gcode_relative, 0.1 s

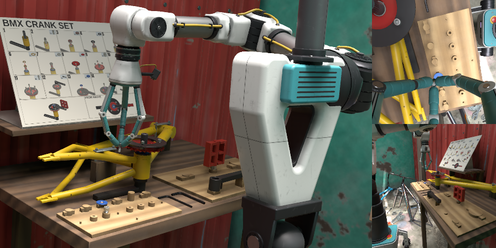R 471 85 170, 0 0 -100, -82 58 0, 5, tips 0 -9 199, 8 4 199, -8 4 199. Base. Camera -675 800 531, 76 -61 -22, -60 -79 11

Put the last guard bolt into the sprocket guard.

G91 G1 X9.2 Y-12.2 Z4.8 A0.0 B0.0 C9.9 S0.0
